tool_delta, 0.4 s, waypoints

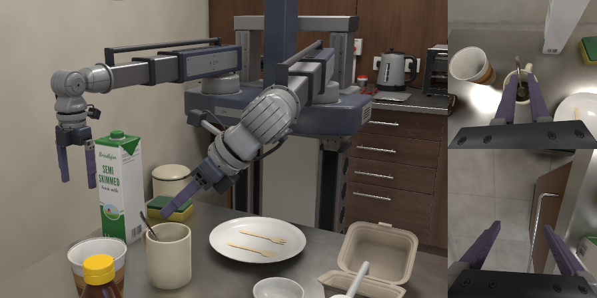R -361 405 1081, 0 100 0, 87 0 -49, 80. L -95 337 757, -66 71 23, 34 0 94, 18. Camera 1379, 0 29 96, 100 1 0

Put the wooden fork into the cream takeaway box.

R500500500500500500500 L417639489493455512505
